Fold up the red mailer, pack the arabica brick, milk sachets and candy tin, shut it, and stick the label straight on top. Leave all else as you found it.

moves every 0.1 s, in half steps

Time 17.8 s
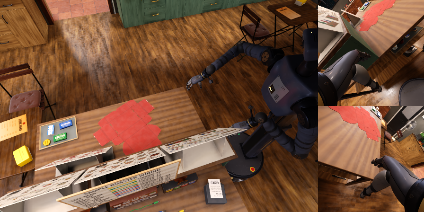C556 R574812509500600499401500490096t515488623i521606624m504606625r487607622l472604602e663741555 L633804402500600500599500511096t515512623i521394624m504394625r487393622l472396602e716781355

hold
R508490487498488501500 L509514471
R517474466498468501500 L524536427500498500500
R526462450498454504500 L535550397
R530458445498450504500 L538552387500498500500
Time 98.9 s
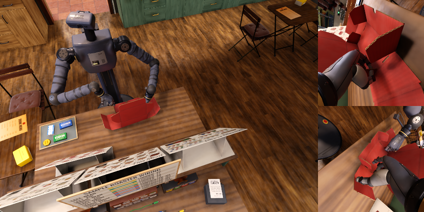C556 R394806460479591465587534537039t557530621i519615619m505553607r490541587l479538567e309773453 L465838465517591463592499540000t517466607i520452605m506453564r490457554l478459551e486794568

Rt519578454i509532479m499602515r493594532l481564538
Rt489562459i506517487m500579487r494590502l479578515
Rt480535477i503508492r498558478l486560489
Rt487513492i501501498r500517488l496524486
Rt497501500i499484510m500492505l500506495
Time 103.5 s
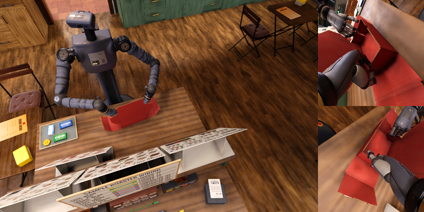C556 R400827442476595480589530534000t564595579i523581605m505584611r487577606l468569591e314779455 L465833465515593468592499540009t516474609i519445608m506454566r490457557l478459551e488793565

L510432493511498509500t501503498m500503506r500501504
L514440500511500512500t501497498i499493500m500501503r500503504
Rr498504503 L522452507510500517500t501494499m500500502r500503504l500500502
Ri500500501 L533468516506500523500m500500502r500501504l500500502
L541480523501502529500m500500502
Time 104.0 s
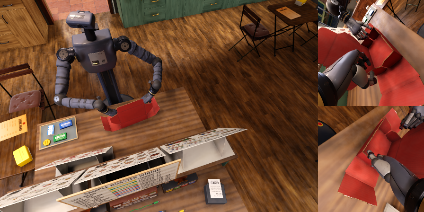C556 R400827443476595480589530535000t564595579i523580605m505584611r487577606l468569591e314779455 L470819468500597474591511540011t517471606i518435608m506456571r490460564l478461557e493787563

L549490531500502534500m500500502r500500502l500500502
L554496535498502536500m500500502r500500502
Ri501502500r499504502 L557500536497502537500l500500502
L557502536498502538500
L553502533497502537500m500501501
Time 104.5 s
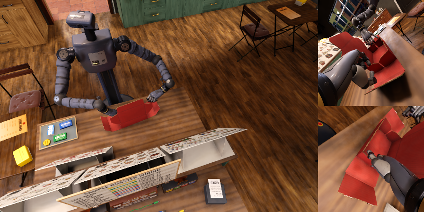C556 R400827443476595480589530535000t564595579i523580605m505584611r487578606l468569591e314779455 L483817479467590471583542538010t517471606i518435608m506456573r490460566l478461559e493787570

Rr499504501 L547502528498502531500
L535504522498500526500
L524504513500500517500
Rr498504502 L513504505501502509500
hold
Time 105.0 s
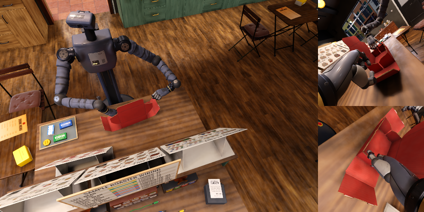C556 R400827442476595480589530535000t564595579i523581605m505584611r487578606l468569591e314779455 L489817484452583470575556536010t517471606i518435608m506457574r490460566l478461559e492788569

L502504496
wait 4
L501502494
hold
hold
hold
Lt500501501i499499502m500500501
Lt501506509i499491511m500499511r499500503l501501501
Ri502500501 Lt501519517i499477517m499490532r499499525l502503513
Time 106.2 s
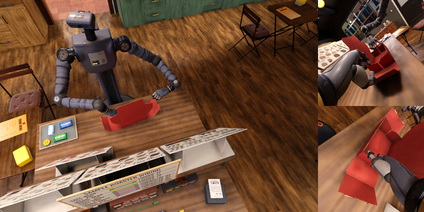C556 R400827443476595480589530535000t564595579i523580605m505584611r487578606l468569591e314779455 L489817484453583470575556536013t518472608i517433612m506457577r490460567l478461560e492788569

Rr499504503 Lt501530517i502466514m497462547r497473551l499491538
Lt499531509i504470505m498440538r495445551l494460547
Lt498524501i503486500m499447519r498436529l492433528
Ri501502501r498504502 Lt497512498i503494498l492447507
Lt498505498m500490499r502484498l499474495
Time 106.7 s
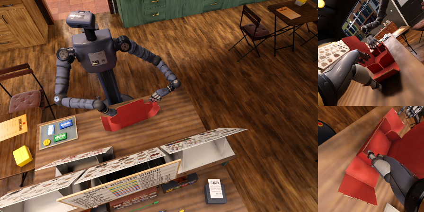C556 R400827442476595480589530534000t564595579i524579605m505584611r487578606l468569591e314779455 L489817484452583470575556536096t517511624i520397625m504396626r487399623l472405607e492788569

Li501497499r501494499l500490495
L497516495502498496500t499495501i500503500m500505500r500504500l501499500
L486540490506498488500i500503500
L478556486510500483500i500503500m500506500l500502501
L477558485510500483500t500492501i500497499m500499500l500501501
